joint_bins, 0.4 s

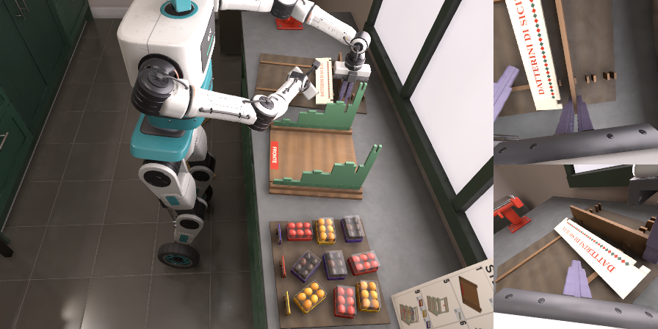R joints 64 -15 -97 51 68 -24 33, 500 310 846, 28 72 -63, 69 -61 -39, 0. L joints 84 17 -107 37 -75 73 -72, 630 223 853, 0 -7 -100, 100 -1 0, 8. Torso joints 398. Base. Camera 333 -893 1816, -4 61 -79, 99 11 4

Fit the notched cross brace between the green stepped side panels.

127 128 128 127 128 129 127 0 131 130 128 132 128 130 130 0 128 128 128 128
